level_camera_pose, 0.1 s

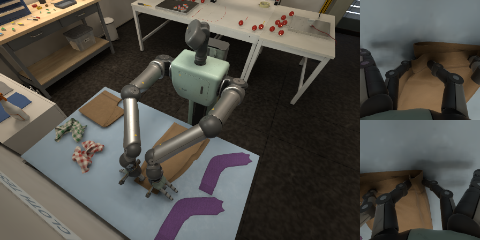R -249 1003 338, 0 100 0, -87 0 49, 21, tips 0 -27 145, 23 103 129, 0 11 148, -23 103 129. L -118 1002 284, -1 100 0, -87 -1 49, 20, tips 0 24 144, 23 -100 131, 0 -13 147, -23 -103 129. Base. Camera 1824, 0 80 60, 100 0 0
R438751334500600500413500549021t500500500i500500500m500500500r500500500 L471751321499600500413499549020t500500500i500500500m500500500r500500500 B500500500

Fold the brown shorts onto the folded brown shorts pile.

R438752334499600500413499549014m500493499r500500499 L470752321500600500413500550017t500502501i500497497m500506499
